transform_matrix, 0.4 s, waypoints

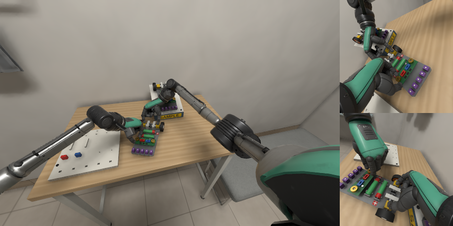R 582 -149 902, -29 17 -94, 51 86 0, 37, tips 16 11 125, 15 82 126, 6 43 75, -10 40 66, -21 39 59. L 501 -56 900, -1 0 -100, -56 83 1, 10, tips 15 -29 124, 15 -65 125, 7 -43 71, -10 -40 63, -22 -40 56. Base. Head -24 34. Camera 118 -35 1346, 70 -34 -63, -41 -91 4
right matrix: -0.809 0.512 -0.289 0.582 0.482 0.859 0.172 -0.149 0.336 0.000 -0.942 0.902; gripper: 0.037; thumb: 0.016 0.011 0.125; index: 0.015 0.082 0.126; middle: 0.006 0.043 0.075; ring: -0.010 0.040 0.066; little: -0.021 0.039 0.059
left matrix: -0.828 -0.560 -0.011 0.501 -0.560 0.828 0.004 -0.056 0.007 0.010 -1.000 0.900; gripper: 0.010; thumb: 0.015 -0.029 0.124; index: 0.015 -0.065 0.125; middle: 0.007 -0.043 0.071; ring: -0.010 -0.040 0.063; little: -0.022 -0.040 0.056
base: 0.000 0.000 0.000
head: -0.419 0.602

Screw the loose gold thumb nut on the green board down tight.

right matrix: -0.810 0.511 -0.287 0.581 0.479 0.859 0.180 -0.150 0.339 0.009 -0.941 0.892; thumb: 0.012 0.011 0.124; index: 0.015 0.082 0.125; ring: -0.010 0.041 0.066
left matrix: -0.068 -0.998 -0.006 0.502 -0.998 0.068 -0.003 -0.058 0.003 0.005 -1.000 0.901; gripper: 0.007; thumb: 0.015 -0.034 0.124; index: 0.015 -0.061 0.125; middle: 0.006 -0.044 0.074; ring: -0.009 -0.041 0.066; little: -0.021 -0.039 0.060
head: -0.417 0.601
